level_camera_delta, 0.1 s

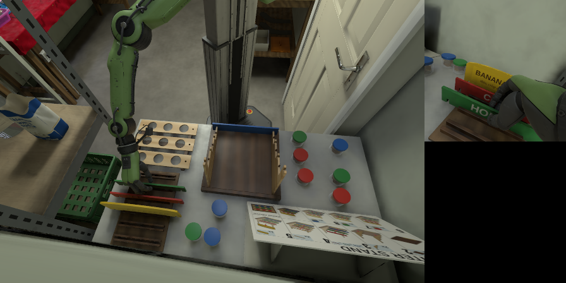R -267 692 251, 26 95 -16, -12 -13 -98, 15, tips 15 32 125, 24 62 125, 6 61 126, -10 40 66. Base. Camera 741, -5 85 52, 100 6 0

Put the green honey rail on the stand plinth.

R500502500501500504499t500499499i500500500m500500500r500501500 B500500500
